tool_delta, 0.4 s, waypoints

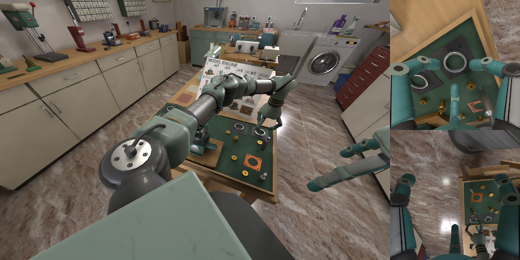R 306 246 101, 0 100 0, -52 0 85, 142, tips 0 -82 147, 71 41 147, -71 41 147. L 362 486 507, 0 100 0, 92 0 -40, 55, tips 0 36 136, 31 -17 137, -31 -18 136. Base. Head 59 45. Camera 538, 0 70 71, 100 0 0

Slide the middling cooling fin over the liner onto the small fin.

R500500500 L500502538499500500500t500500500i499500500m500500500 B500500500
